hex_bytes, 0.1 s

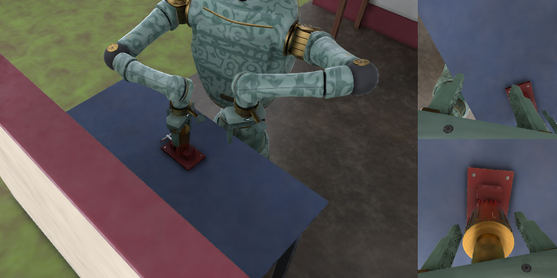R -85 994 895, 0 100 0, -44 0 -90, 78. L 109 890 791, -1 100 1, -98 -1 -21, 66. Base. Camera 1099, 1 75 66, 100 -1 0

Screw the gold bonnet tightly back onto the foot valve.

80080080080B7F95694B1800800800800800800662800800800
